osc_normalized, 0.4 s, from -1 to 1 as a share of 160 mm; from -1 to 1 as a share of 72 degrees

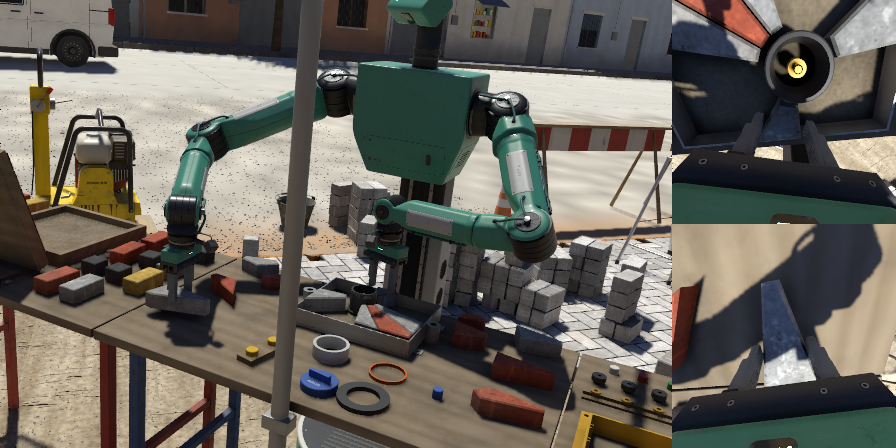R 650 -350 60, 0 -1 -100, 100 9 0, 56. L 313 42 71, 1 0 -100, -28 -96 0, 52. Base. Camera 1891 610 748, -87 -39 -30, -44 89 9

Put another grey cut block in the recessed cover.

[-0.081, 0.131, 0.361, 0.002, 0.001, 0.062, 0.17, -0.023, 0.495, 0.134, 0.003, 0.000, -0.154, -0.14, 0.000, 0.000, 0.000]
